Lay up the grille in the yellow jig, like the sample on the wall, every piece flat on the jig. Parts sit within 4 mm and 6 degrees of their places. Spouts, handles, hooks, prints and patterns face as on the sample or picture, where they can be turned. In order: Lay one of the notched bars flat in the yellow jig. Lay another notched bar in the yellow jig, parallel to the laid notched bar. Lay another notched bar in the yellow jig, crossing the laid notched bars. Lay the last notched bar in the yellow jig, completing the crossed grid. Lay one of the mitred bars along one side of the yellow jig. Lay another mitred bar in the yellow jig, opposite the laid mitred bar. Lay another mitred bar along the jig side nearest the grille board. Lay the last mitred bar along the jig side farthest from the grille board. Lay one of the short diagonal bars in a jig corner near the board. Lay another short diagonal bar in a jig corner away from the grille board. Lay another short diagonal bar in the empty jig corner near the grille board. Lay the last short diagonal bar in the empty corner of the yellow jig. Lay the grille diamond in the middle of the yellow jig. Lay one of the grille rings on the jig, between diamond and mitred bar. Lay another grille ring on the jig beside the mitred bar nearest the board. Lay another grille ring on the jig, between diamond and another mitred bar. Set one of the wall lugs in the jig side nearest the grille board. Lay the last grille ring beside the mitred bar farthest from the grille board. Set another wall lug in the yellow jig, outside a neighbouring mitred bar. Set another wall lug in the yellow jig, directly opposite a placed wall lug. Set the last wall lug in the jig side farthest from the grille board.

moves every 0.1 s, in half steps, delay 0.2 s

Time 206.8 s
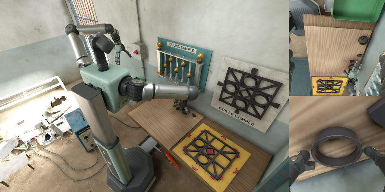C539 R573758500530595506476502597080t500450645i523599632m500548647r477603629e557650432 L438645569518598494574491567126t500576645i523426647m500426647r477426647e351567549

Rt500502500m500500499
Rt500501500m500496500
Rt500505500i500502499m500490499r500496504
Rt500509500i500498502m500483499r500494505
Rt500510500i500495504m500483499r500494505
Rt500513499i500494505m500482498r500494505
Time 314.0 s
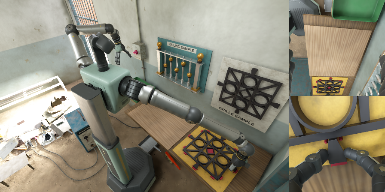C539 R622760361499600500586500551021t500479644i523577645m500518646r477578645e551658393 L438644569518598494574491567126t500576645i523426647m500426647r477426647e352567549

R498498499
hold
hold
hold
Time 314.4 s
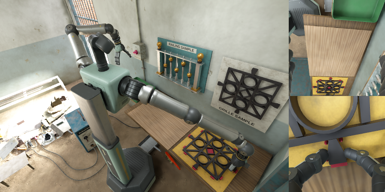C539 R622760361500600500586500551021t500479644i523577645m500518646r477578645e550660393 L438645569518598494574491567126t500576645i523426647m500426647r477426647e352567549

hold
hold
Rt500516494m500476490
R497498498t500520492m500471486
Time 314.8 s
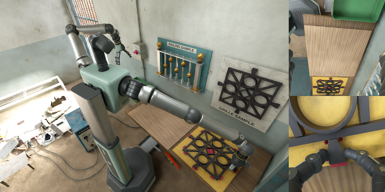C539 R622760361500600500586500551021t500479644i523577645m500518646r477578645e550660393 L438645569518598494574491567126t500576645i523426647m500426647r477426647e352567549

R499496497t500521491m500470485
R498494499
R496492500500502500500
R496494500
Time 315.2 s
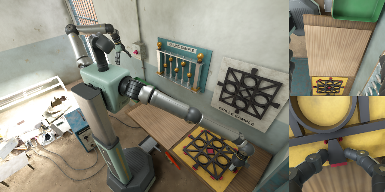C539 R622760361500600500586500551021t500479644i523577645m500518646r477578645e550660393 L438645569518598494574491567126t500576645i523426647m500426647r477426647e352567549

R496498500
R496502500
R496504500
R497506498
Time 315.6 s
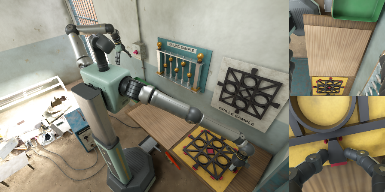C539 R622760361499600500586501551020t500480644i523577645m500518646r477578645e551659393 L438644569517598494574491567126t500576645i523426647m500426647r477426647e352567549

R497506498
Re497506498
hold
hold
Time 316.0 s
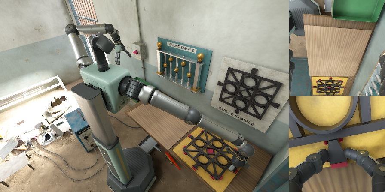C539 R622761361499600500586501551020t500480644i523577645m500518646r477578645e550661393 L438644569518598494574491567126t500576645i523426647m500426647r477426647e352567549

hold
R498498499
hold
hold
hold
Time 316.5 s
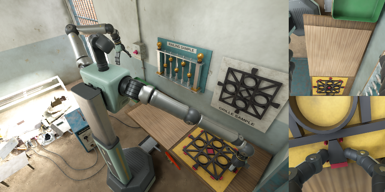C539 R622761361499600500586501551020t500480644i523577645m500518646r477578645e550661393 L438645569518598494574491567126t500576645i523426647m500426647r477426647e352567549

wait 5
Rt500511496m500482493
R498500499t500501500m500498500
R498502499t500499500m500501500
R496502500
Rt500499500m500501500
hold
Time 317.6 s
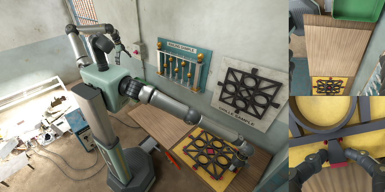C539 R622761361499600500586500550023t500478644i523577645m500519646r477578645e549661393 L438645569518598494574491567126t500576645i523426647m500426647r477426647e352567549

Rt500495500i500502499m500505500r500502499
Rt500489501i500512494m500511501r500512494
Rt500483501i500514492m500517501r500517491
Rt500478500i500517490m500521500
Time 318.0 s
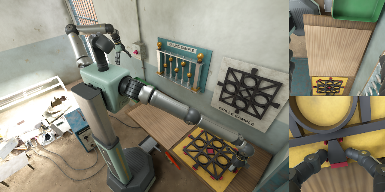C539 R622761361499600500586501551026t500477644i523578645m500521646r477579644e550661393 L438645569518598494574491567126t500576645i523426647m500426647r477426647e352567549

Rt500475499i500512492m500524499r500513491
Rt500475498i500509494m500525498r500509493
Rt500476498i500507494m500524498r500507494
Rt500490500i500506496m500523498
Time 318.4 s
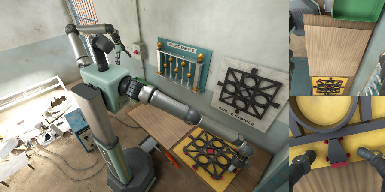C539 R622761361500600500586500551068t500456644i523596634m500541645r477597634e550661393 L438644569518598494574491567126t500576645i523426647m500426647r477426647e352567549

Rt500496502m500519498r500502498
Rt500498502m500516498r500503497
Rt500497502m500501502
Rt500489500m500497503
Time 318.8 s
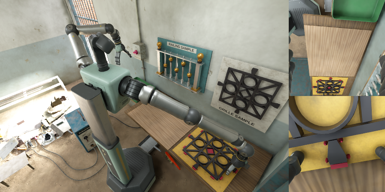C539 R622761361499600500586501551109t500441644i523602629m500567643r477600631e550661393 L438644569517598494574491567126t500576645i523426647m500426647r477426647e352567549

Rt500488500m500497503
Rt500484498m500503502
Rt500488499m500506501
Rt500495500m500506501
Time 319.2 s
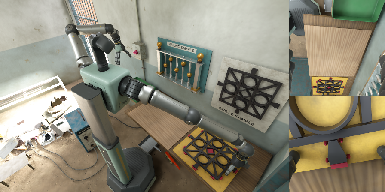C539 R622761361499600500586501551119t500432645i523602629m500568646r477600631e550661393 L438644569518598494574491567126t500576645i523426647m500426647r477426647e352567549

Rt500501501
Rt500505502m500503500
R497498501t500505503
Rt500505503
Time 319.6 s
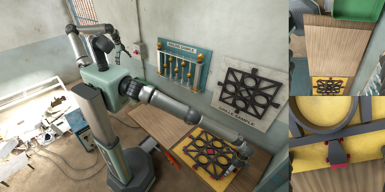C539 R622761361499600500586500551126t500424644i523602629m500574647r477600631e550661393 L438644569518598494574491567126t500576645i523426647m500426647r477426647e352567549

R499494502t500505503
R499488502t500505502m500499500e504496505
R497478501e508486503
R498466499t500499500
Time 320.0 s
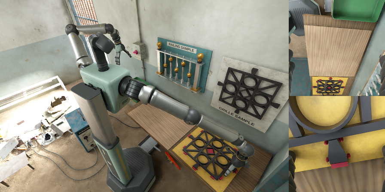C539 R622761361499600500586501551126t500427646i523602629m500576647r477600631e550661393 L438644569517598494574491567126t500576645i523426647m500426647r477426647e352567549

R496452500t500496498m500499500
R493438500500498500500t500495498
R487420502500496500500
R476400504500490500500
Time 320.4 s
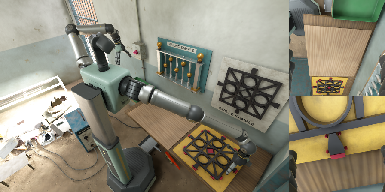C539 R622753361500600500586500551126t500428647i523602629m500574647r477600631e552655393 L438644569517598494574491567126t500576645i523426647m500426647r477426647e352567549

R460388504500482500500
R441386504500476500500
R426394506500468500500
R411410506500458500500
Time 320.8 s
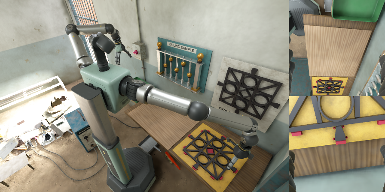C539 R616732362500600500581500559126t500425646i523602629m500574647r477600631e550634377 L438645569517598494574491567126t500576645i523426647m500426647r477426647e352567549

R400434509500452500500e416448419 Le504498500
R388458510499446502500e417422437
R377478513499440502500e415426447
R371490514502438501500e410446451
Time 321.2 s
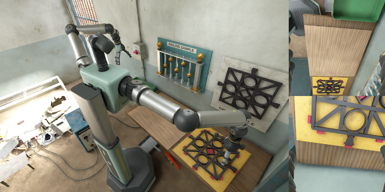C539 R597715363500600499558500582126t500425645i523602629m500574647r477601631e530622353 L438644568517598494574491567126t500576645i523426647m500426647r477426647e352567549

R368498515502438501500
R369502513501438503500
R372502512501440503500
R378502511502442501500
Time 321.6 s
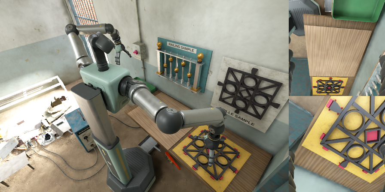C539 R570713366500600499515501599126t500425645i523602629m500574647r477601631e511609343 L438644569517598494574491567126t500576645i523426647m500426647r477426647e352567549

R392502511502448501500e426474487
R412502509501458503500e443484490
R435502507500468500500
R456504503500480500500
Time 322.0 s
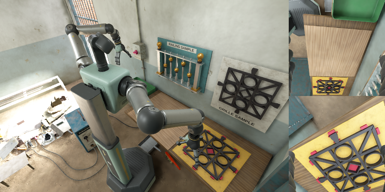C539 R546714368500600499474501597126t500425645i523602629m500574647r477601631e494602339 L438645569517598494574491567126t500576645i523426647m500426647r477426647e352567549

R473504502502488501500
hold
hold
hold
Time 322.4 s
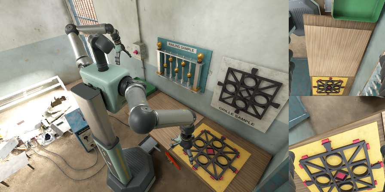C539 R538715369499600499461500592126t500425645i523602629m500574647r477601631e487600338 L438644569518598494574491567126t500576645i523426647m500426647r477426647e352567549

hold
hold
hold
hold
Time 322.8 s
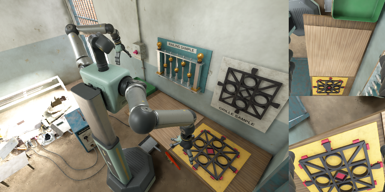C539 R538715369499600499461500592126t500425645i523602629m500574647r477601631e487600338 L438645569517598494574491567126t500576645i523426647m500426647r477426647e352567549

hold
hold
hold
hold
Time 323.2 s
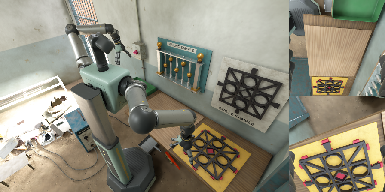C539 R538715369499600499461500592126t500425645i523602629m500574647r477601631e487600338 L438645569518598494574491567126t500576645i523426647m500426647r477426647e352567549

done
